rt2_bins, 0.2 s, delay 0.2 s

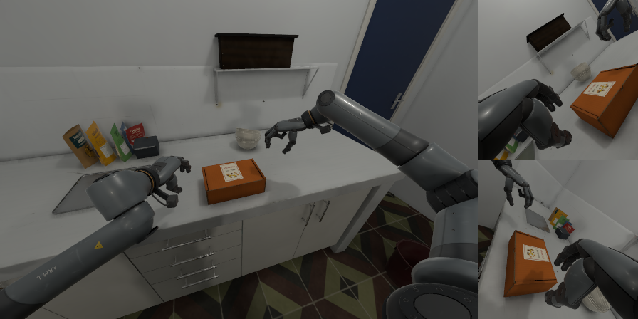R 614 -330 205, 15 21 -97, 57 78 25, 50, tips 16 13 124, 27 80 125, 6 80 125, -13 40 67. L 561 35 178, 42 -20 -88, -80 38 -47, 50, tips 17 -14 124, 27 -80 124, 6 -80 124, -13 -40 67. Base. Head -17 34. Camera 135 -26 518, 79 -24 -56, -30 -96 0

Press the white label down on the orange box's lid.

0 128 128 128 128 128 128 121 128 128 128 128 128 128 128 128 128 128 128 128 127 128 128 128 128 128 122 128 128 128 128 128 128 128 128 128 128 128 128 128 128 128 128 128
